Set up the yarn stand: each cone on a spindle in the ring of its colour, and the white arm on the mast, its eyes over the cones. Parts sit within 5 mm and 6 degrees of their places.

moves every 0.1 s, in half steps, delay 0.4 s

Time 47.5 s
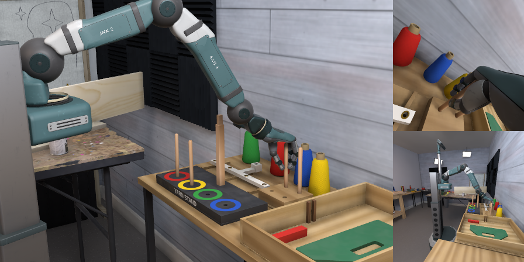C515 R564624616518598504595481523006t515533625i524553626m506555626e478506592

R456424495500498500500
R427430490
R400448487500498500500
R381466486500496500500
R372486484499496502500
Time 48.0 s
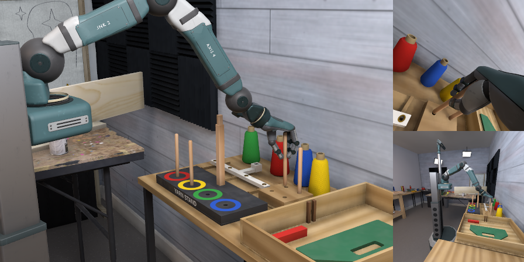C515 R561611616519598505595481523005t516535624i524554626m506555625e472493590

R371504486499496502500
R374524485499496502500
R378538486499496502500
R396550489500496503500
R419558492
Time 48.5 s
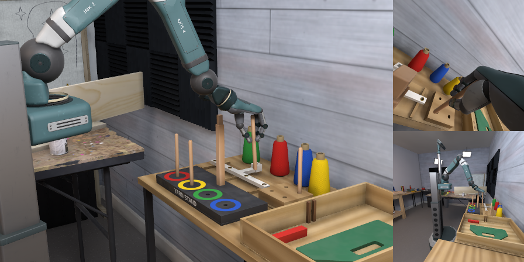C515 R532601612519598505595480526005t516535624i524554626m506555625e458475589

R454552495500498500500
R481540498500498500500
R494522501
hold
hold
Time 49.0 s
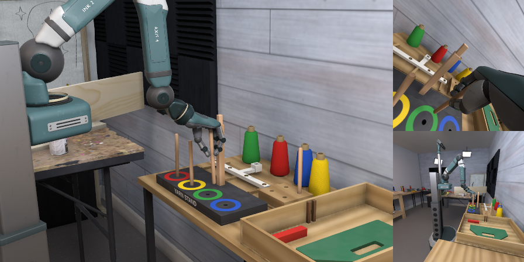C515 R506612609518598505594481529005t516535624i524554626m506555625e460478591

hold
R498500499
R496502499
R496506499
R498508499
R501508498
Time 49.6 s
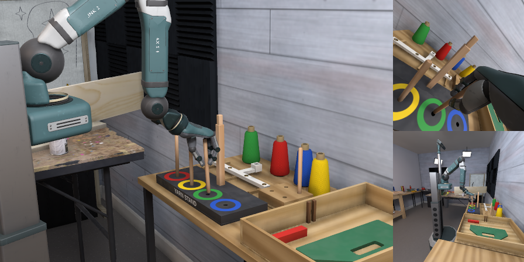C515 R503617609518598505594481530005t516535624i524554626m506555625e464483593

R500510500
hold
R500502500
hold
hold
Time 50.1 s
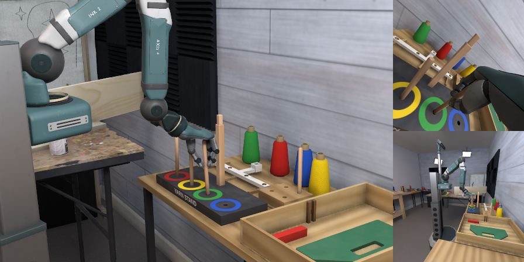C515 R503618609518598505594481530005t516535624i524554626m506555625e465484593

R503504500
R507508500
R506514499
R501522498
R500524500
R500526500
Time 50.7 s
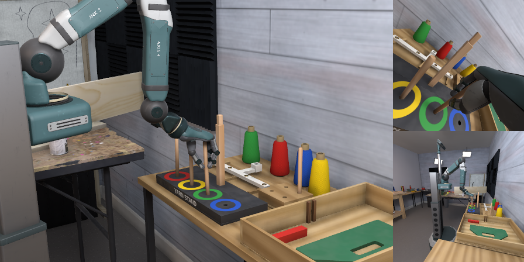C515 R503620609518598505594481530005t516535624i524554626m506554625e466485593

R500528500
R500528500t501504499
R500528500
R500528500
R498528499499500502500
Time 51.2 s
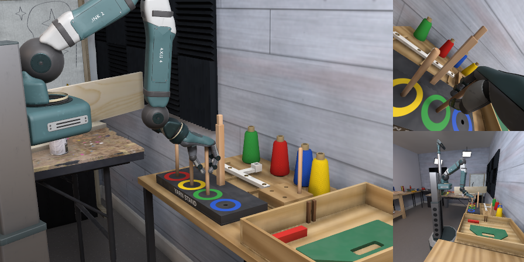C515 R504625609519598505594481530005t516535624i524554626m506554625e469490594

R498528499
hold
hold
R500518500t500502500m500499500
R500504500t500499500i500499500m500499500
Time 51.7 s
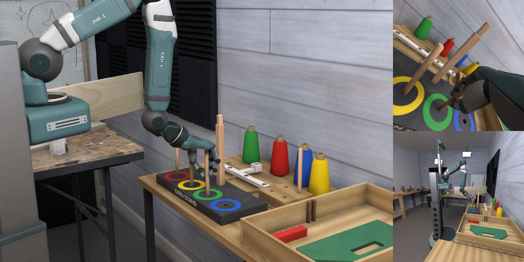C515 R504626609519598506593480529005t516534624i524554626m506554625e470492594

R500474500t500498500i500502500m500502500
R500438500t500496500i500504500m500504500
R498406499t500490500i500513500m500512500
R501396498t500488500i500513500m500514500
R512410497500502500500t499494500i500511500
R528430493500504500500m500505500
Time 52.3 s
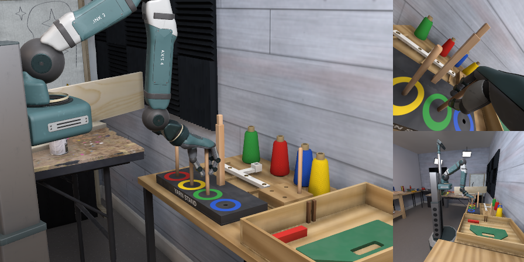C515 R504622609518598505594481530008t516532625i524555626m506555626e466485593

R557450490500506500500
R587462490500508500500
R608478493500508500500
R618492493500508500500
R622502494500508500500
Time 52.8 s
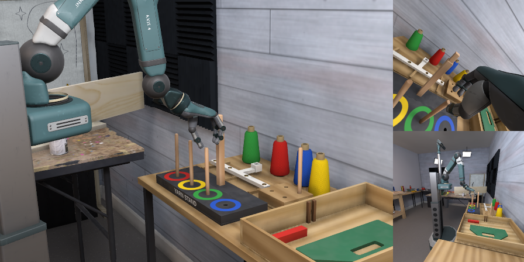C515 R508599608518598505594481528031t515523625i524569626m506569625e449467587

R622510494500508500500
R621516496501506498500
R619520494500504497500
R614522495500504497500
R600520497501504498500
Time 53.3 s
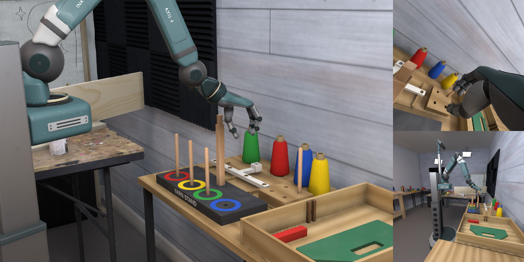C515 R538595606518598504596482521031t515524625i524569626m506569626e459475585

R574516498
R548512499
R524508498
hold
hold
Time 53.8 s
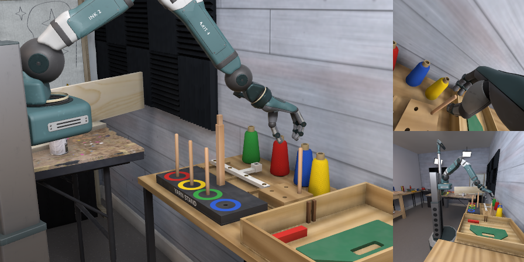C515 R565600605518598503597482517031t515524625i524569626m506569626e470488585

R500500500500500500500
hold
R500500500
hold
R498498493
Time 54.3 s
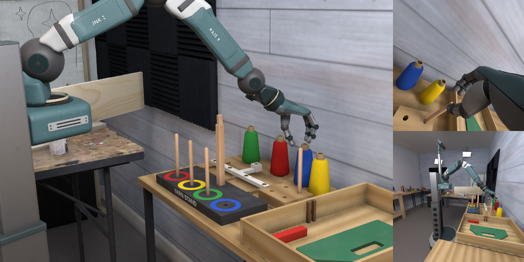C515 R571602605519598503597481516031t515524625i524569626m506569626e473493585

R496498489500502500500
hold
hold
R498502499
hold
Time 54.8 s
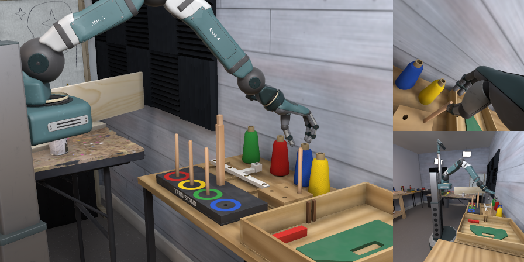C515 R571601604519598503597481516031t515524625i524569626m506569626e473492584

R500502500t500507500i500494500m500495500
R500514500
R500532500t500507500i500494500m500494500
R500556500t500505500i500493500m500494500
R500572500t500505500i500494500m500494500
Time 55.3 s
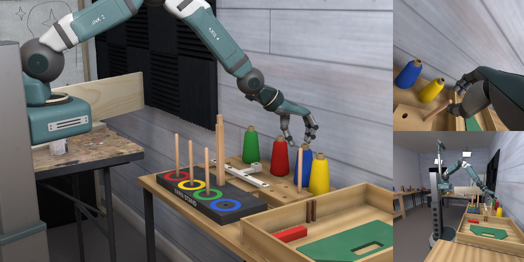C515 R571601603518598503597481515030t515524625i524569626m506569626e473492584

R500576500t500505500i500493500m500494500
R500570500t500505500i500493500m500494500
R500552500t500505500i500493500m500494500
R498532499t500501499m500499499
R497516500t500505498i499497498m500498498
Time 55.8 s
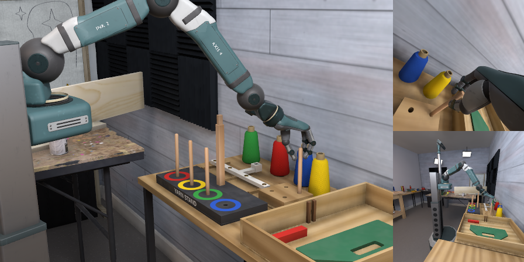C515 R571617603518598503597482515010t515534625i524558626m506559626e478503585

Ri499499498
Rt501507498i499498498m500496499
Rt501506499i499497499
R500498500
R500486500
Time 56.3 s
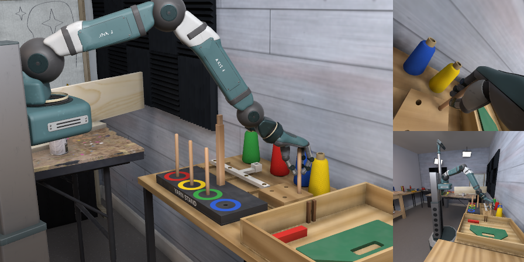C515 R571624603518598503597481515004t515536624i524554626m506556625e480509585

R500470500
R498450499
R490440497
R463438490
R432442481500502500500
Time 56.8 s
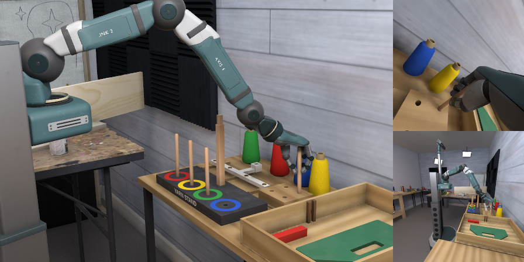C515 R571623603518598503597481515004t515537625i524554626m507556626e480508585

R405452474
R388464469499502502500
R381482468500504503500
R378498466
R379516464499504502500
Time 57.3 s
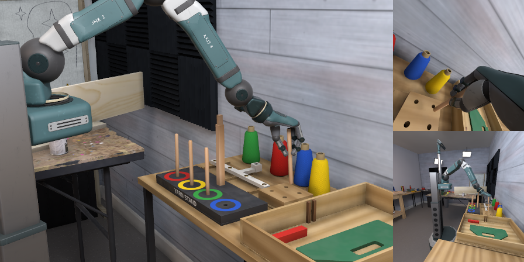C515 R560607601519598503597481515004t516536625i524554626m507556626e473492584

R385530466499504502500
R403544472
R427550480499504502500
R460546487
R486536495
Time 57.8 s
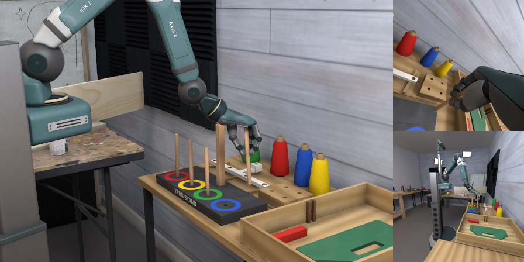C515 R528606592519598502597481512004t516536625i524554626m507556626e461477580

R496520499
hold
R500500500500500500500
hold
hold
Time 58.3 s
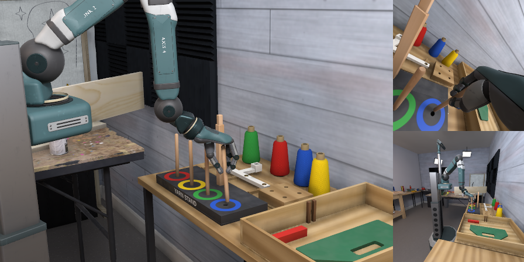C515 R515617588518598502598482510004t516536625i524554626m507556626e466482579

R498500496
R493502492500502500500
hold
hold
R500504500
R500508500
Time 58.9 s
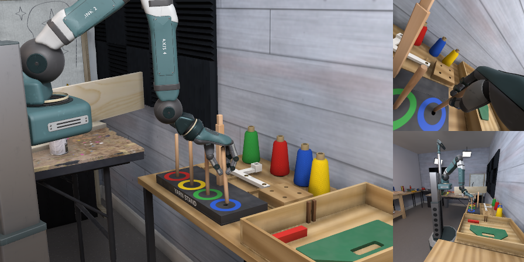C515 R515617588518598501598482510004t516536625i524554626m507556626e467483579

R500510500
R500510500
hold
hold
R503506502
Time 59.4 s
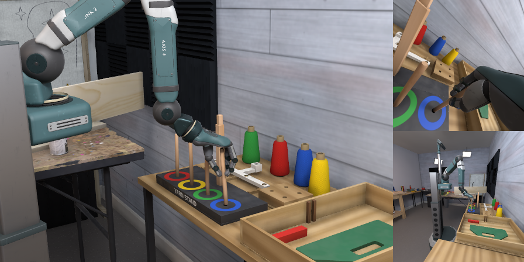C515 R514618587518598502598482509004t516536625i524554626m507556626e468484579

R507510508500498500500t499506498i499498499
R505516506
R502522501
R500524500
R500526500
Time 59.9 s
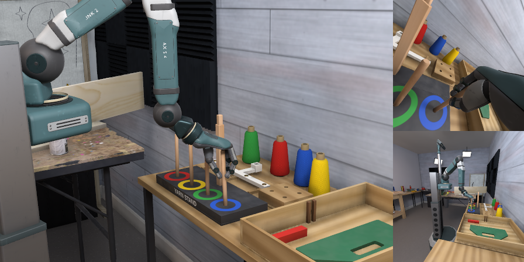C515 R515619587518598502598482509003t516537625i524554626m507556626e469485579

R500528500
R500526500
R500526500
R498528499
Rt501505499i499496500
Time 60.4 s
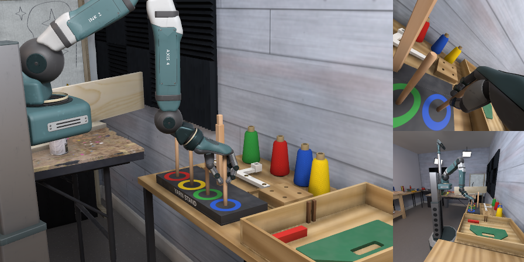C515 R515624588518598502598481510003t515537624i524554625m507556626e471489580

hold
hold
hold
R497508500t500505499i500498499m500498499
R497484500t500502500i500499500m500499500
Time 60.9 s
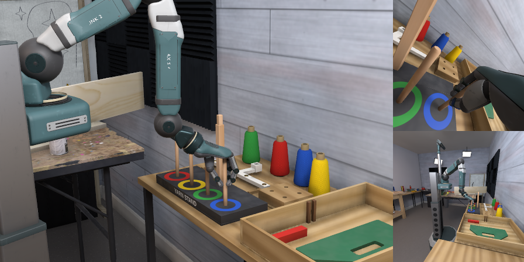C515 R515626588519598502598480510004t515536625i524553626m507556626e473492580

R500444500t500498500i500501500m500501500
R500406500t500496499i500504500m500502499
R499402502502502501500t500495499i499505499m500505499
R506420509504502501500t500484499i499522498m500513499
R524444531510504503500t500475500i500529498m500524499
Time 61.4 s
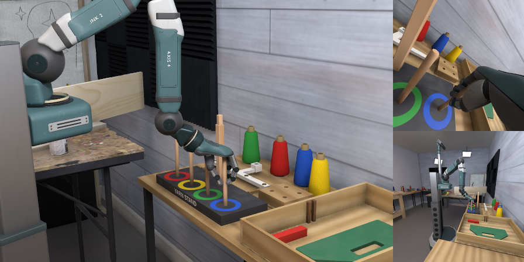C515 R515621588518598502598482510006t515535625i525554627m507557626e469487580

R539462554515504506500t500476500i500526499m500520500
R556478579518502506500t500485500i500518500m500518500
R568490599520502507500i500508500
R574500608520502507500
R574506608518500506500
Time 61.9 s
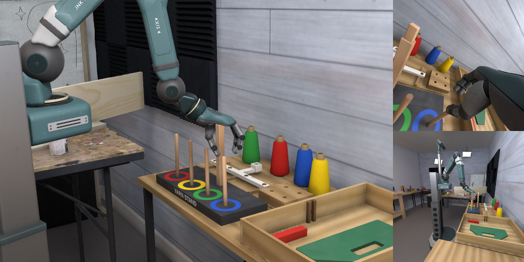C515 R518603593517598507598483507044t515517625i523575625m507575625e457472580

R571512608515500506500
R571516608515502506500
R571520608515502506500
R571522608514502505500
R571522608514502505500
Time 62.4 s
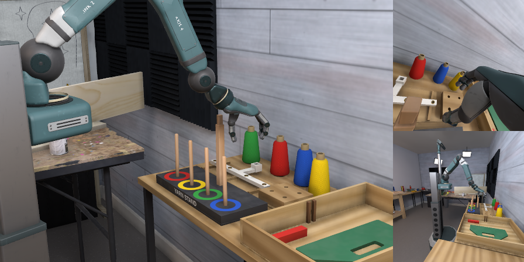C515 R537601620510597523599489503066t515506624i523587625m507587625e460477589

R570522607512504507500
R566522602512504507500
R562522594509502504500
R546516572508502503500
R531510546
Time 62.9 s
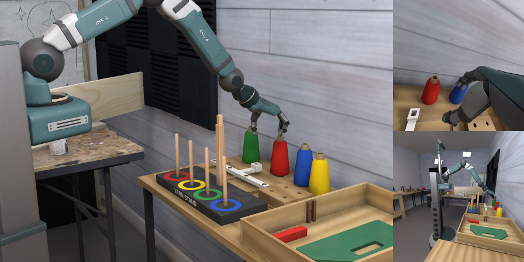C515 R557607652503594535600497500066t515506624i523587625m507588625e470498604

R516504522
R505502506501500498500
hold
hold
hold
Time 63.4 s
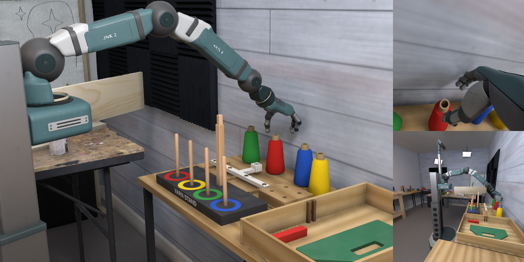C515 R568610669500592540600501498066t515506624i523587625m507588625e474515611

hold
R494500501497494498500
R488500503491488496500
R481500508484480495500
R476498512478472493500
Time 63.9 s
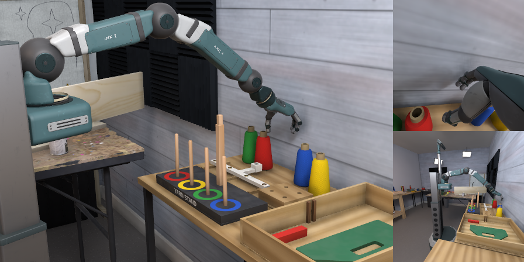C515 R568610669500591541600500498066t515506624i523587625m507588625e474515611

R475498516476466492500
R476498522474464491500
R479498524474462491500
R482498524474462491500
R484500525474462491500
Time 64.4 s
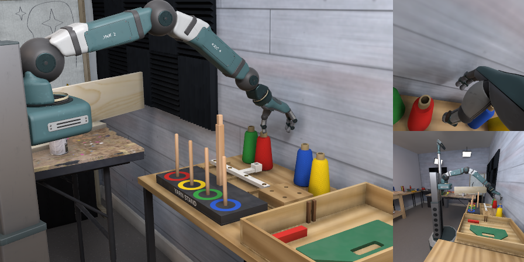C515 R563610671499597525598496520066t515506624i523587625m507588625e472513613

R487500528476462489500
R490500527477464490500
R494500525479468492500
R497500520485476494500
R501498516491484496500
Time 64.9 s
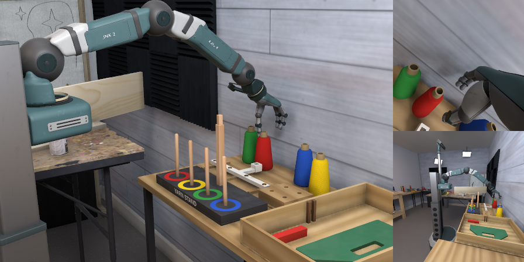C515 R559610676504600502584496554066t515506624i523587625m507588625e470514616

R500500510494492498500
hold
R500500500500500500500
hold
hold
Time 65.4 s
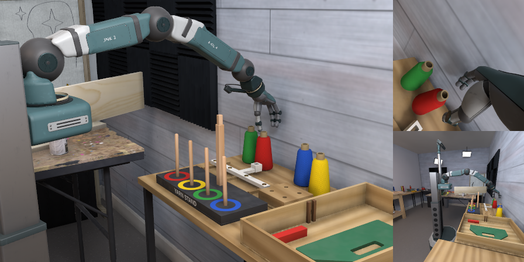C515 R558610681510599490572500570066t515506624i523587625m507588625e470518619

hold
R491506508500498500500t500505500i500495500m500495500
R484514518
R484524518500496500500t500505500i500495500m500495500
R490534513t500504500i500495500m500495500
R495550504t500504500i500495500m500495500
R499556502t500504500i500495500m500495500
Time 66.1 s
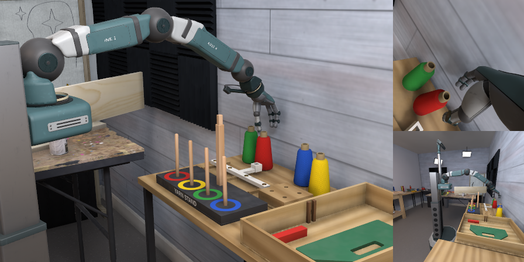C515 R557612682510599490571500571060t515509624i523584625m507584625e469519620

R500546500t500504500i500495500m500495500
R500528500t500504500i500495500m500495500
R498514499t500499500i500495500m500495500
Ri500495500m499500500
R500504500t501503500i500499500m500499500
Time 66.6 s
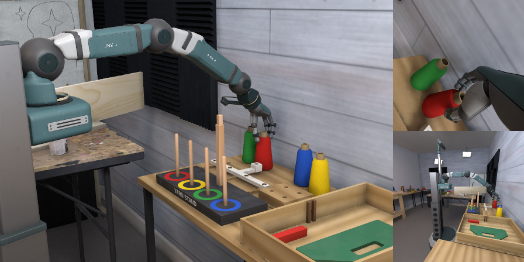C515 R555623684510599490570501572049t515514624i523578625m507578625e469526621

Rt501510499i500499500m500498499
R500498500t502515498i500498499m500495498
R500486500i500496499
R499468502i499494499m500493499
R490438503t500512499i499493499
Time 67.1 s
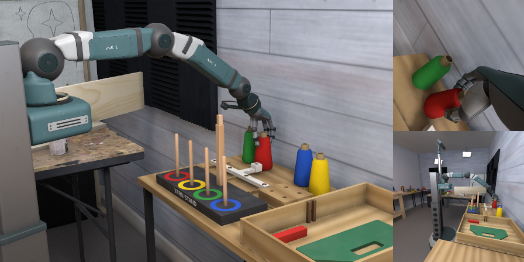C515 R555625684510599490570500572045t515514624i524573625m506575625e470529622

R479412502500498500500
R453400492500496500500m500493498
R428404483500496500500
R410410473499496502500
R404418465499494502500
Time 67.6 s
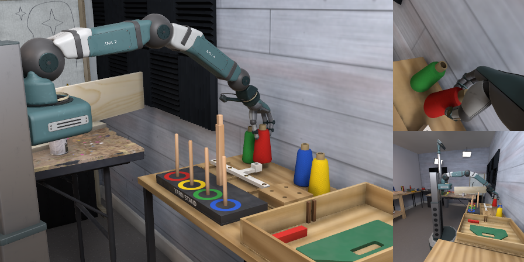C515 R554616684510599490570500572043t516516624i524574625m506575626e469523621

R398424459499494502500
R396430455499496502500
R394436451499496502500
R394442448498494503500
R392448447498494503500
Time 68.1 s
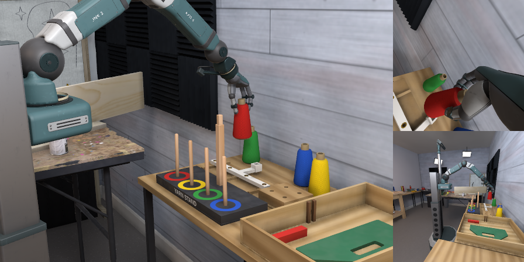C515 R533592678511599491566499575043t515516625i524573625m506574625e457489616

R389454444499494502500
R388466443499494502500
R390478443499494502500
R407502450498494503500
R432522464498496503500
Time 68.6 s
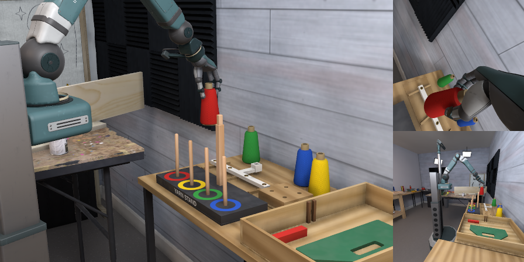C515 R502575663512599492562499578043t515516625i524573625m506574625e432462600

R462532481
R482532494499498502500
R493520500
hold
R500500500
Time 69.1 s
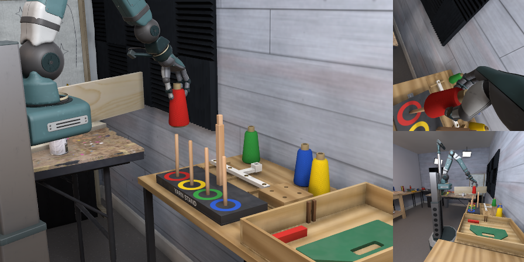C515 R480576651511599492559500581043t515516625i524573625m506574625e420455592

hold
R501500498
R502506497500502503500
R505514494499504504500
R504528495
R501544498
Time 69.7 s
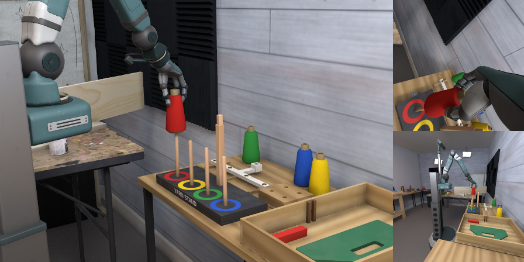C515 R480579651511599491558501581043t515516625i524573625m506574625e422456593

R499566502
R499584502
R500594500
R498594499
R497588500
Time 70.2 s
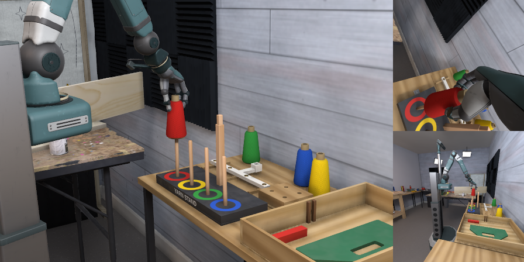C515 R480585650509599490560502580043t515516625i524573625m506574625e426458597

R497576500
R497554500
R498532499
R498514499
hold
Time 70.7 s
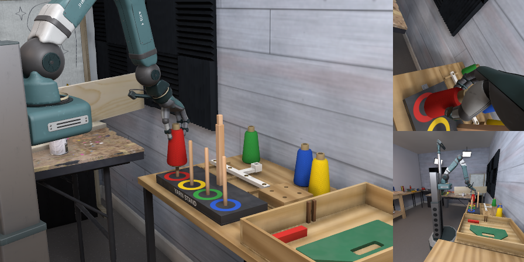C515 R480609650509599490560503580043t515516625i524573625m506574625e441472612

hold
hold
Rt500507499i500497499m500497499
Rt500501500i500500501m500499500
Rt500498500i500502500m500502500
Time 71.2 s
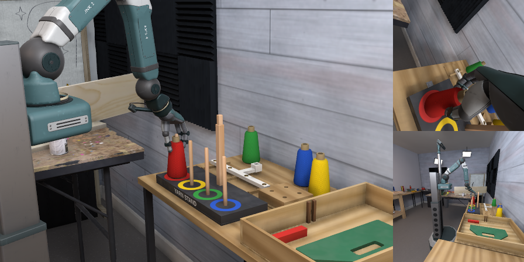C515 R479617651509599491560502580044t515515625i524573625m506574625e446478616

R502500501t500496500i500504500m500504500
Rt500491500i500512500m500512500
Rt500489499i500513500m500512500
Rt500494500i500509500
Rt500499500m500503500
R500494500
R500484500
R500466500
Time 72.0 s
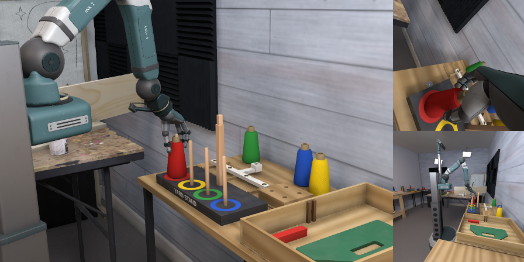C515 R480617651509599491560502580066t515505624i524585626m506586625e446478616

R500444497
R509436504500498497500
R524440518496492495500
R545454536496490492500
R571466556497488490500
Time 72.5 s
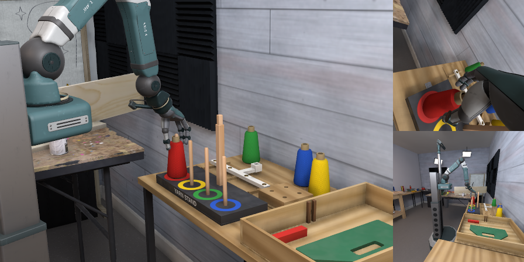C515 R480614651509599491560502580066t515506625i524587625m506587625e444475614

R588480569494488491500
R594494575496490492500
R594504578497492490500
R594512578499492492500
R592518577499492492500
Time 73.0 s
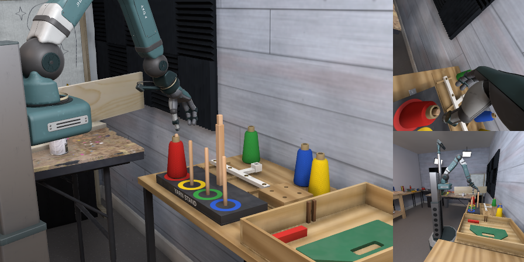C515 R492599660516598489553501585066t515506625i524587625m506587625e441471610

R592522577499492492500
R592526577498492493500
R591528578498492493500
R586530575499492492500
R583530570499494492500
